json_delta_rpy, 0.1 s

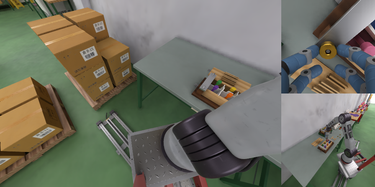R 432 -524 99, 12 -2 -99, 18 98 0, 25, tips 18 -20 147, 18 21 147, -18 18 146, -18 -18 146. Base. Camera 292 175 519, 54 -12 -83, -21 -98 0

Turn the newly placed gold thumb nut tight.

{"arm": {"position": {"x": 0.1, "y": 0.4, "z": 0.1}, "rotation": {"roll": 0.0, "pitch": 0.0, "yaw": -1.2}, "grip": 0.09, "thumb": {"thumb_x": 0.0, "thumb_y": 5.9, "thumb_z": -0.6}, "index": {"index_x": 0.0, "index_y": -5.9, "index_z": -1.8}, "middle": {"middle_x": 0.0, "middle_y": -1.3, "middle_z": -1.0}, "ring": {"ring_x": 0.0, "ring_y": 1.3, "ring_z": -1.0}}}
